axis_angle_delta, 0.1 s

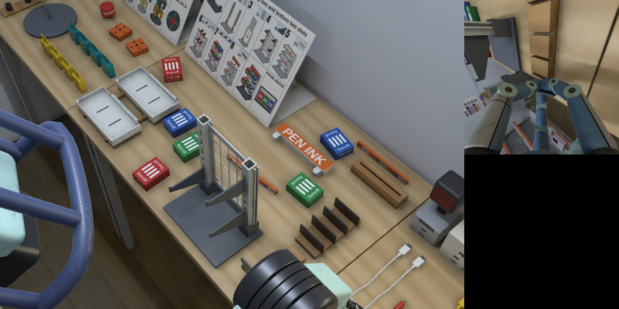R 423 178 906, 0 70 -71, -51 -61 -61, 1, tips 0 -7 146, 6 3 146, -10 6 147. Base. Camera 36 -184 2062, 39 48 -79, 77 -64 -1

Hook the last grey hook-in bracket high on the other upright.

position: 0.0 0.0 2.9; rotation: 0.61 0.58 0.54 0.2; gripper: 0.0; thumb: 0.0 0.2 -0.2; index: -0.5 -0.2 -0.3; middle: 0.6 -0.3 -0.3
base: 0.0 0.0 0.0
